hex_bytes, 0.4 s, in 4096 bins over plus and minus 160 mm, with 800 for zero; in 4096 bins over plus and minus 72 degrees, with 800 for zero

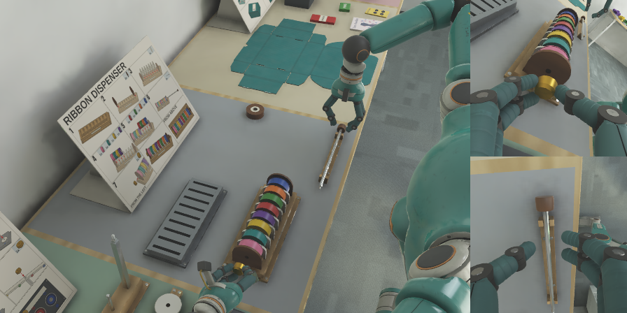R 301 895 1094, -2 100 -5, 93 0 -38, 29, tips 0 -24 145, 12 23 147, -12 23 147. L 3 896 595, 35 44 83, 88 -46 -12, 16, tips 0 15 144, 12 -20 147, -12 -18 147. Base. Camera 1750, 0 68 73, 100 1 0

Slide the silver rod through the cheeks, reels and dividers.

800800800800800800C4B80080080080080080080080080078C7BC83380D8097F3FC7800800800800800800800800800800800800
